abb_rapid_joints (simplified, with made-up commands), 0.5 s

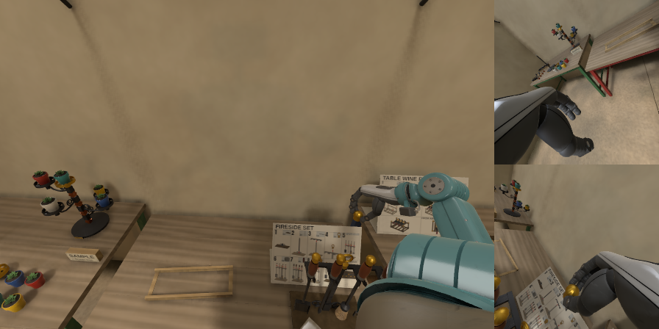R joints -32 31 71 103 73 -78 -23, 200 -618 1184, 16 13 -98, 95 -30 12, 20, tips 16 27 124, 21 62 126, 4 61 125. L joints -59 21 21 104 69 -20 -44, 95 420 933, 0 0 -100, -100 0 0, 49, tips 15 -15 124, 21 -79 126, 4 -79 125. Torso joints 577. Base. Head -41 33. Camera 82 -58 1655, 64 -55 -54, -65 -76 0
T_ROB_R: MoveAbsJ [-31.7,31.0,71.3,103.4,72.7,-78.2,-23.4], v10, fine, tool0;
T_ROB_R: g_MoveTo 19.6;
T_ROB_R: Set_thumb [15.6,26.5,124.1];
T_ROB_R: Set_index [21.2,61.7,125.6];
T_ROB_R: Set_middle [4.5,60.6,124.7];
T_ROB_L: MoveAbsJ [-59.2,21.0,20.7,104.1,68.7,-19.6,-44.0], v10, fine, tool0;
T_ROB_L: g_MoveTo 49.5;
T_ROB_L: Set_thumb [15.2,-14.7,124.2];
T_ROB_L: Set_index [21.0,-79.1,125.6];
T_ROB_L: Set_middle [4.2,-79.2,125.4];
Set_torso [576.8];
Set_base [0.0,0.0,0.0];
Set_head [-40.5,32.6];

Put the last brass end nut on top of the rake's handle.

T_ROB_R: MoveAbsJ [-36.6,34.6,76.0,84.5,88.8,-89.5,-56.9], v200, fine, tool0;
T_ROB_R: g_MoveTo 4.9;
T_ROB_R: Set_thumb [16.5,39.7,121.0];
T_ROB_R: Set_index [20.3,53.8,123.0];
T_ROB_R: Set_middle [5.0,55.1,123.0];
T_ROB_L: MoveAbsJ [-59.2,20.9,20.7,104.1,68.6,-19.7,-44.0], v10, fine, tool0;
T_ROB_L: Set_thumb [15.3,-14.2,124.2];
T_ROB_L: Set_index [21.0,-79.2,125.5];
T_ROB_L: Set_middle [4.2,-79.3,125.3];
